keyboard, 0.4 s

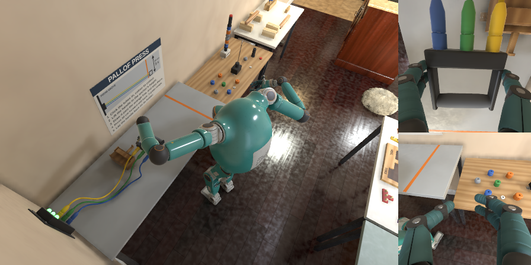R 473 1241 1337, -77 57 29, 36 0 93, 36, tips 0 -27 145, 12 25 146, -12 26 146. L -272 1245 775, -2 100 -3, -85 0 53, 126, tips 0 74 145, 12 -69 146, -12 -69 146. Base. Camera 1405, 4 81 58, 100 -4 0

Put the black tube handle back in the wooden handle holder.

R> x1 L> a50 r10 s79 x14
